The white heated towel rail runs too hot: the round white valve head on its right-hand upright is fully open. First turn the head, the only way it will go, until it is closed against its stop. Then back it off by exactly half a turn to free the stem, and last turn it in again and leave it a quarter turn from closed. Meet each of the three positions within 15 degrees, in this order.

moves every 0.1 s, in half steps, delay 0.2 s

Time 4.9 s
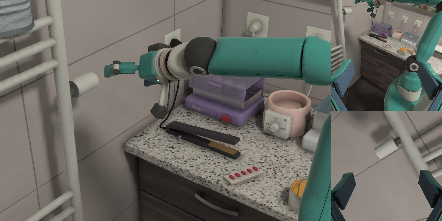C530 R478631515430542558429464440096e579598443 L496622359519511597597484483096e555600298

R488504530547466489500
R491504527541468490500
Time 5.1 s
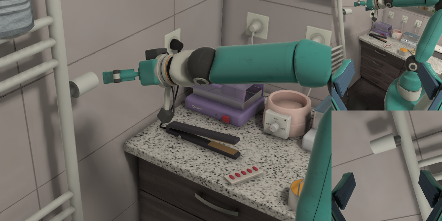C530 R476632519424533556437483424096e576598443 L496622359519511597597484483096e555600298

R491506527545464488500
R488506530552460486500
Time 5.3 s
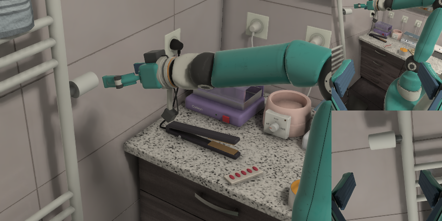C530 R475633521419528551446498416096e572597444 L496622359519511597597484483096e555600298

R486504532550458485500
R486504532548458485500
